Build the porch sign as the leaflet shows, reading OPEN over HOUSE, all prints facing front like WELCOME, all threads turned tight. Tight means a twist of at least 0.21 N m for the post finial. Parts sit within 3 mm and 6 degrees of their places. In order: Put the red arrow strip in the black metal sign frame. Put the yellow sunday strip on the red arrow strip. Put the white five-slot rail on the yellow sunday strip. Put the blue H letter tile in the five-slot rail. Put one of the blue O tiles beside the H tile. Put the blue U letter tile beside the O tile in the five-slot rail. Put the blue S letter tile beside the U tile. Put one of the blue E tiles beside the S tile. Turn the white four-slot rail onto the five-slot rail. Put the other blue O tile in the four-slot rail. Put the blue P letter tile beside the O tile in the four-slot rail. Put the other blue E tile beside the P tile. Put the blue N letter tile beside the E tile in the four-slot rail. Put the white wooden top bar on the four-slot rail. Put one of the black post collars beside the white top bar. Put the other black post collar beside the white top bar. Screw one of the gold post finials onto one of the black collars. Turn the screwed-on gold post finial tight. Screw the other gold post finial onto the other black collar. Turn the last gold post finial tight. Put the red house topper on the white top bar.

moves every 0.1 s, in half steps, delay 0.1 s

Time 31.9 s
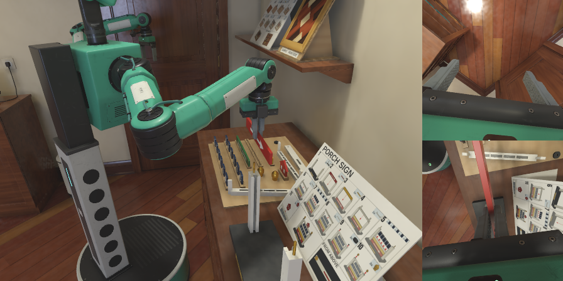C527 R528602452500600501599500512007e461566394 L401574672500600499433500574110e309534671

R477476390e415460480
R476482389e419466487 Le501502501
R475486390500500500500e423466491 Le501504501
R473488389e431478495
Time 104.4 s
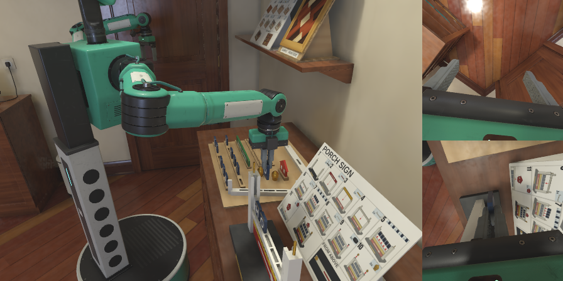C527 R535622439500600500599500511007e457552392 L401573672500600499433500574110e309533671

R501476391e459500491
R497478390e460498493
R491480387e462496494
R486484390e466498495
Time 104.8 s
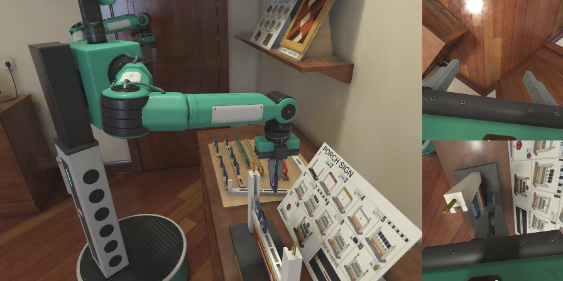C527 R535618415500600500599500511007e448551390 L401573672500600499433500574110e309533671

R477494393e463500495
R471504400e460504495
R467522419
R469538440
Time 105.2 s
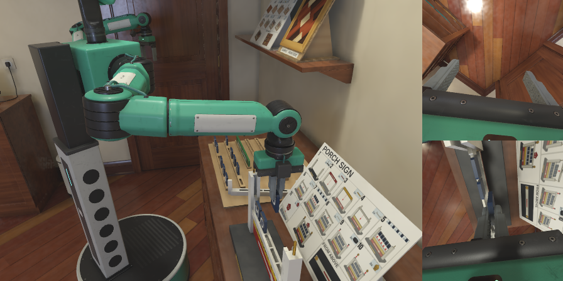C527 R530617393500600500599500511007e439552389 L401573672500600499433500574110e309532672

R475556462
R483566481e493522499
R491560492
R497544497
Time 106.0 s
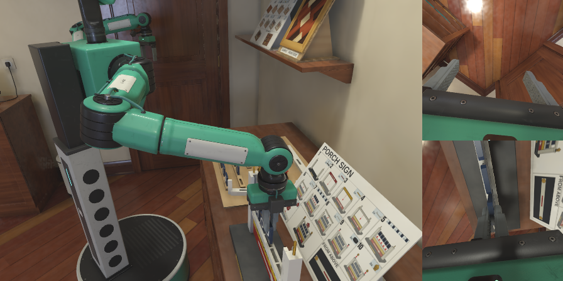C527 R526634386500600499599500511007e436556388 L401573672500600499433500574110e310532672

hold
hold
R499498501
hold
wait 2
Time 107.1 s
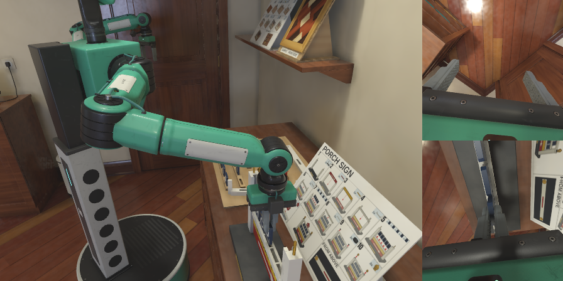C527 R526636387500600499599500511007e437556388 L401573672500600499433500574110e310532672

R499510499
R497510500
R497510500
R497506500
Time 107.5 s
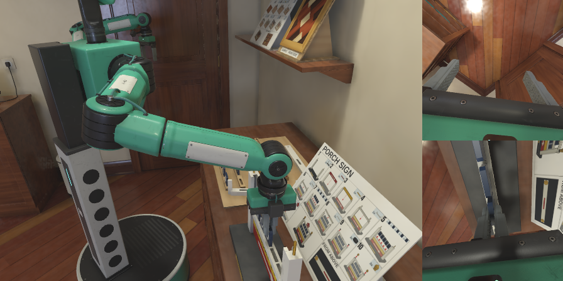C527 R526638387500600499599500511007e437556388 L401573672500600499433500574110e310532672

R497502497
hold
hold
hold
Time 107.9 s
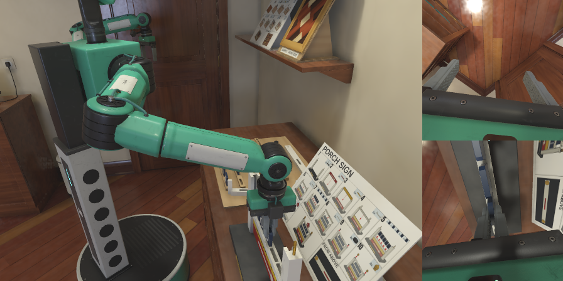C527 R526639386500600499599500511007e437557389 L401573672500600499433500574110e310532672

R497498500500500500515
hold
hold
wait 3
R499480499e496500499
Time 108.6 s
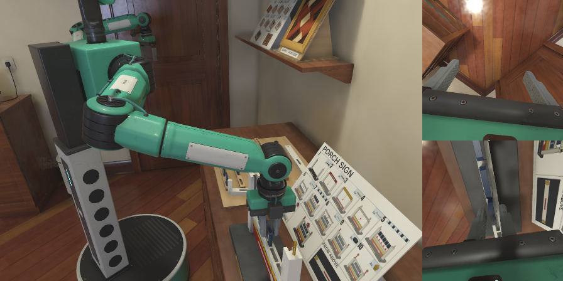C527 R526639387500600499599500511022e437557389 L401573672500600499433500574110e310532672

R500464500e493494499
R502458510e496492499
R508462521e501492499
R518462542
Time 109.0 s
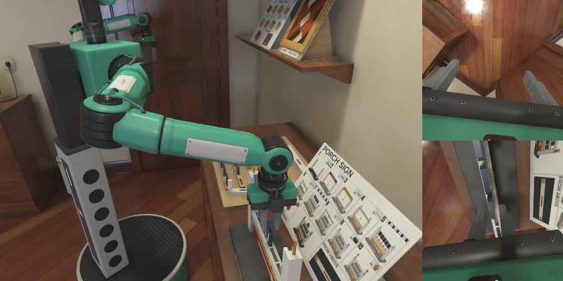C527 R526633387500600499599500511022e436556388 L401573672500600499433500574110e310533672

R530458561500500500506
R535456583e535492503
R536458595e543496505 Le500502500
R531464601e548494507
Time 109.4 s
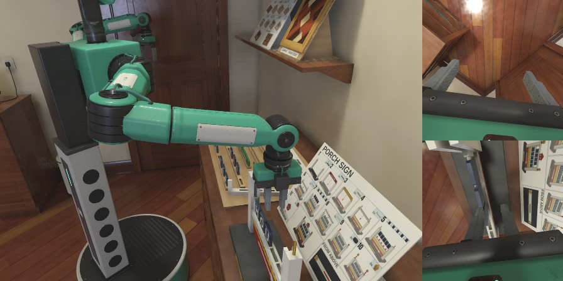C527 R532625399500600499599500511028e442554389 L401573672500600499433500574110e309532672

R524474605e550494509
R518482608e551498510
R513488611e553504511
R504496612e551504513
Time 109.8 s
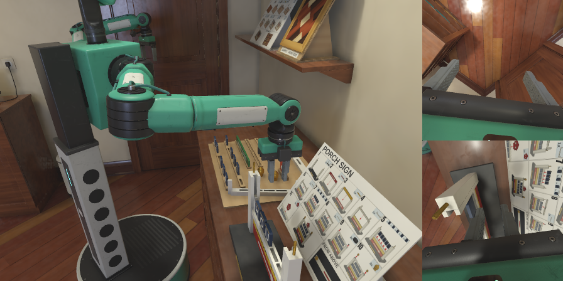C527 R538620422500600499599500511028e452553391 L401573672500600499433500574110e310533672

R496506612e548502513
R489512611e550506514
R485514612
R479520609
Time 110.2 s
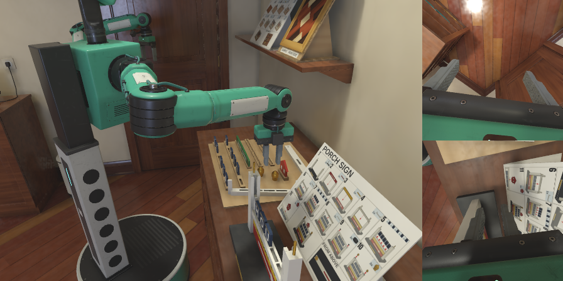C527 R538621446500600499599500511028e462554394 L401573672500600499433500574110e309533671

R473526607
R472526605
R469526605e567512531
R467528604
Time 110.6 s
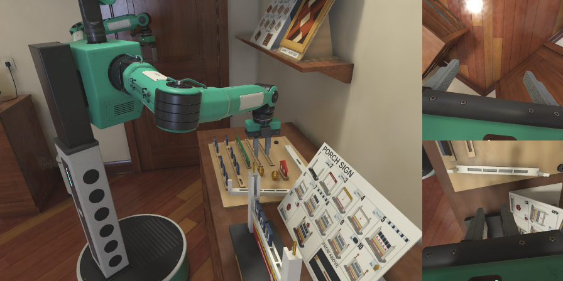C527 R533626469500600499599500511028e475553399 L401573672500600499433500574110e309533672

R466528603
R462528601
R460528603
R460528603
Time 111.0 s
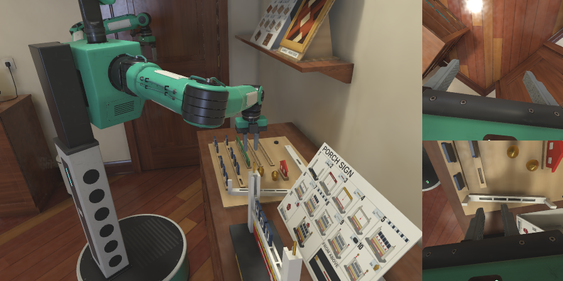C527 R527632491500600499599500511028e490555409 L401573672500600499433500574110e309533672

R462530601
R462528601
R459526602
R459524602e571520600
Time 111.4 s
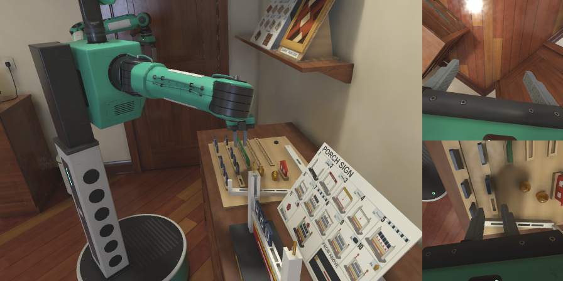C527 R519639513500600499599500511028e507559425 L401573672500600499433500574110e309533671

R459524602e565520603
R462524601e558522610
R460524603e551524615
R462522604
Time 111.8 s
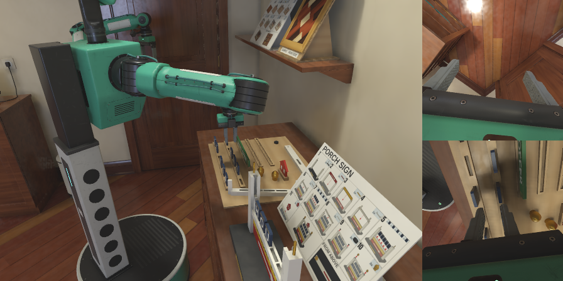C527 R510645535500600499599500511028e521564447 L401573673500600499433500574110e309533671

R460520603
R463520603
R463518603
R463518603e509524616
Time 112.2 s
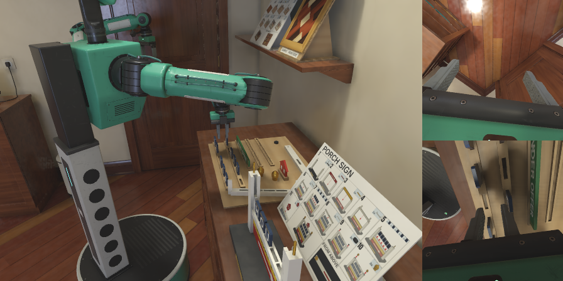C527 R502649557500600499599500511028e528570472 L401573673500600499433500574110e309533671

R464516599e501520612
R472514584e495518595
R479512566e493516571
R487514537
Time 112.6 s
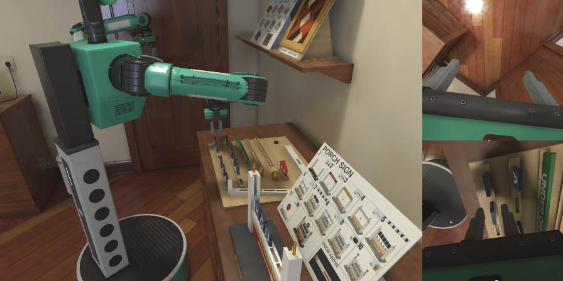C527 R495653578500600499599500511028e528574495 L401574673500600499433501574110e309533671

R493516516
R499512501
hold
hold
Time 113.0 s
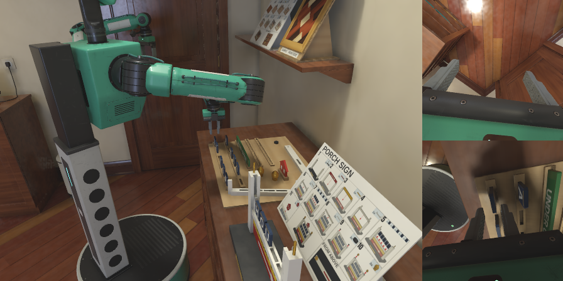C527 R493656583500600499599500511028e527577501 L401573673500600499433501574110e309533671

hold
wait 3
R501498496
hold
hold
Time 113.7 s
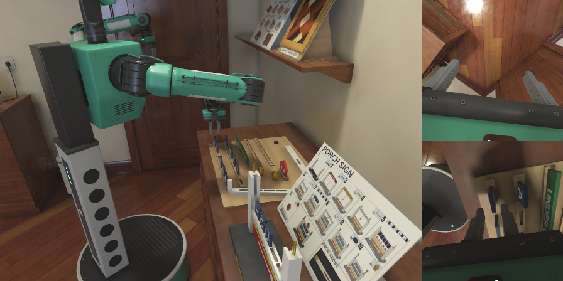C527 R494656583500600500599500511028e527577501 L401574673500600499433501574110e309533671

hold
R500516497
R500532497
R500540497
R499538499
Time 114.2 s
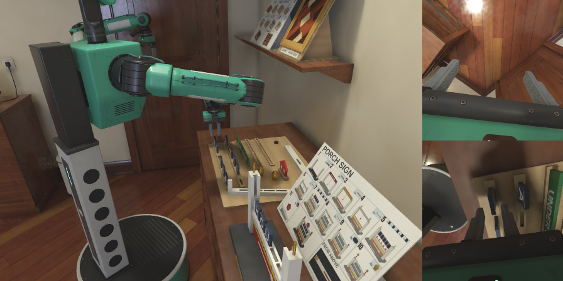C527 R494660583500600499599500511028e527578501 L401574673500600499433501574110e309533671

R499530499
R500520497
hold
R499502499
